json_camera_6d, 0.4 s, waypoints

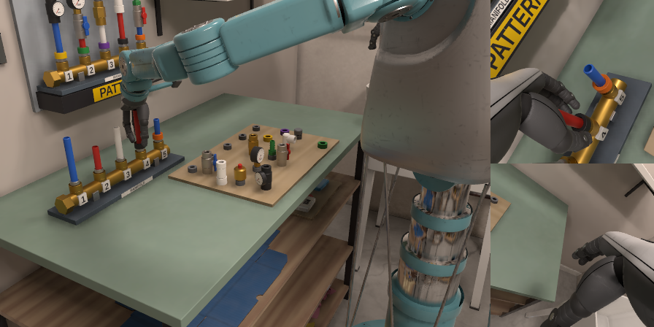R 423 -339 1351, 1 91 42, -64 -32 70, 96, tips 15 -12 123, 21 106 124, 4 106 125. L -265 -63 1156, 7 93 35, 57 25 -78, 38, tips 15 -20 124, 22 -73 126, 4 -73 126. Base. Camera 529, -1 -91 -42
{"right": {"position": [0.423, -0.339, 1.351], "rotation": [-0.771, 0.276, -0.573, -0.636, -0.321, 0.701], "gripper": 0.096, "thumb": [0.015, -0.012, 0.123], "index": [0.021, 0.106, 0.124], "middle": [0.004, 0.106, 0.125]}, "left": {"position": [-0.265, -0.063, 1.156], "rotation": [0.821, -0.257, 0.509, 0.566, 0.253, -0.785], "gripper": 0.038, "thumb": [0.015, -0.020, 0.124], "index": [0.022, -0.073, 0.126], "middle": [0.004, -0.073, 0.126]}, "base": [0.000, 0.000, 0.000]}

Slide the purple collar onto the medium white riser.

{"right": {"position": [0.423, -0.339, 1.350], "rotation": [-0.771, 0.276, -0.573, -0.636, -0.321, 0.701], "gripper": 0.096, "thumb": [0.015, -0.012, 0.123], "index": [0.021, 0.106, 0.124], "middle": [0.004, 0.106, 0.125]}, "left": {"position": [-0.252, -0.142, 1.130], "rotation": [0.831, -0.250, 0.496, 0.551, 0.260, -0.793], "gripper": 0.038, "thumb": [0.015, -0.020, 0.124], "index": [0.022, -0.073, 0.126], "middle": [0.004, -0.073, 0.126]}, "base": [0.000, 0.000, 0.000]}
